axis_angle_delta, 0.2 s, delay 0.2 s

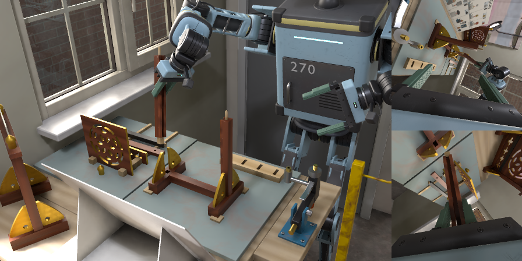R 578 -339 320, 9 -59 -80, 93 -23 28, 26. L 473 123 309, 37 -84 -41, 16 -37 91, 110. Base. Camera 1465 418 824, -71 -50 -49, -56 83 -5

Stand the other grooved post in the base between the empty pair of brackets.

right position: 3.8 3.2 0.1; rotation: -0.47 0.74 0.48 22.2; gripper: 0.0
left position: 0.0 0.1 0.0; rotation: -0.87 -0.34 -0.37 0.1
base: 0.0 0.0 0.0
